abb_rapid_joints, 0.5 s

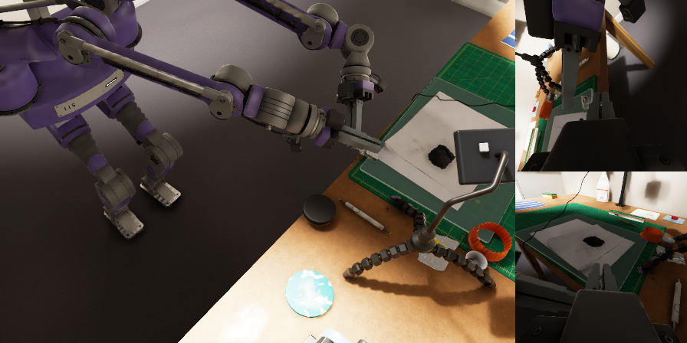R joints -25 62 92 35 15 -41, 776 251 57, 76 54 -37, 57 -82 -2, 5. L joints 20 56 98 65 70 -143, 725 256 22, 53 -68 -50, -72 -6 -69, 1. Torso joints 161. Camera 978 -349 762, -40 43 -81, 74 67 0
T_ROB_R: MoveAbsJ [-24.6,61.8,91.8,34.6,15.3,-40.8], vmax, fine, tool0;
T_ROB_R: g_MoveTo 5.2;
T_ROB_L: MoveAbsJ [20.1,56.2,97.7,65.5,69.5,-143.4], vmax, fine, tool0;
T_ROB_L: g_MoveTo 1.5;
Set_torso [160.8];

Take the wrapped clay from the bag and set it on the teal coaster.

T_ROB_R: MoveAbsJ [-25.6,62.9,93.3,24.7,13.4,-31.6], vmax, fine, tool0;
T_ROB_R: g_MoveTo 9.2;
T_ROB_L: g_MoveTo 0.3;
